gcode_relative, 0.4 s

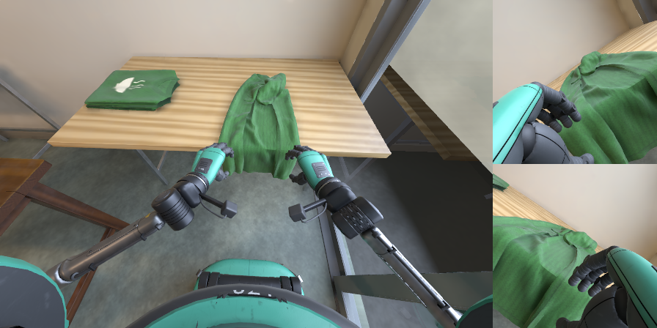R 430 -113 838, 50 23 -84, 83 16 53, 42, tips 15 18 124, 21 75 126, 4 76 125, -13 76 122, -28 78 109. L 432 79 838, 51 -21 -84, -83 15 -54, 42, tips 15 -18 125, 21 -75 125, 4 -76 126, -12 -76 122, -27 -77 109. Base. Head 3 46. Camera 149 4 1249, 57 4 -82, 5 -100 -1

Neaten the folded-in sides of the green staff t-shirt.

T1 G91 G1 X8.5 Y-9.5 Z21.6 A-2.0 B6.3 C0.4 S42.0
T2 G91 G1 X7.7 Y9.0 Z21.8 A1.9 B6.4 C-0.1 S42.2
